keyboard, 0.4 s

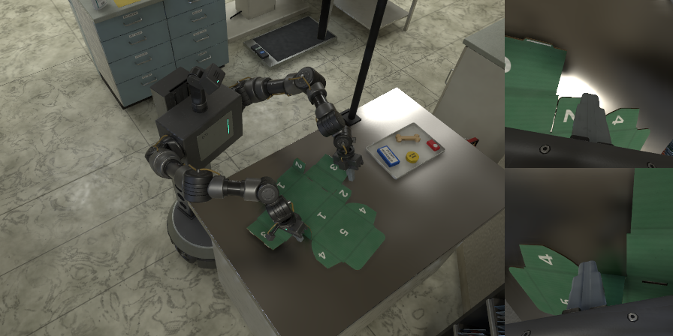R 169 1383 713, 42 90 -8, -71 38 60, 0. L 400 1370 984, 30 92 -25, 70 -39 -60, 0. Base. Camera 1423, -1 80 60, 100 1 0

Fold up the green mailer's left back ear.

L> f1
